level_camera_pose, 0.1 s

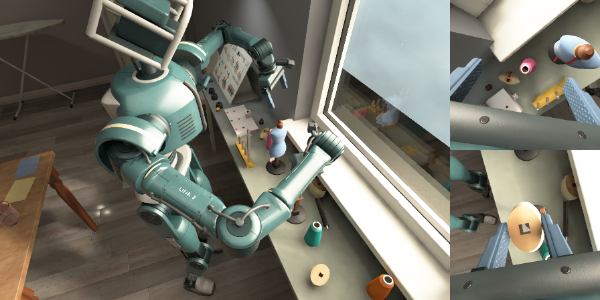R 195 644 543, -9 90 44, 97 -1 23, 42. L 170 606 904, 34 94 2, -54 21 -81, 108. Base. Camera 941, -5 71 71, 100 8 0
R549661386491590544597499523042 L542651476534594502446521419108 B500500500

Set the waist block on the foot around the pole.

R552662389492590544597498522032 L542652476
